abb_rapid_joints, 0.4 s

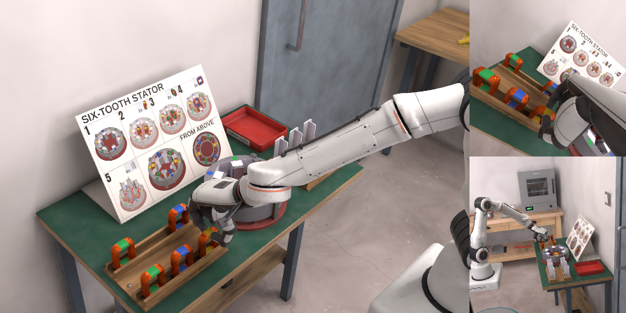R joints -45 13 114 -62 39 73, 539 358 60, 5 0 -100, 100 3 5, 4, tips 25 47 153, 26 83 156, 9 62 100, -14 57 89, -30 56 80. Torso joints 388. Base. Camera -103 924 961, 56 -56 -61, -68 -73 4
MoveAbsJ [-44.7,12.6,113.8,-62.1,38.7,72.6], vmax, fine, tool0;
g_MoveTo 4.3;
Set_thumb [24.7,46.7,153.5];
Set_index [26.5,82.8,156.1];
Set_middle [8.7,61.7,99.6];
Set_ring [-13.6,56.8,89.2];
Set_little [-29.6,56.4,80.1];
Set_torso [388.0];
Set_base [0.0,0.0,0.0];

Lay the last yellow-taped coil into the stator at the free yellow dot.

MoveAbsJ [-44.6,9.6,111.5,-57.5,42.7,64.5], vmax, fine, tool0;
g_MoveTo 0.0;
Set_thumb [25.6,61.1,147.7];
Set_index [28.1,69.6,149.3];
Set_middle [8.8,61.7,92.6];
Set_ring [-14.5,58.0,82.5];
Set_little [-29.7,58.2,74.9];
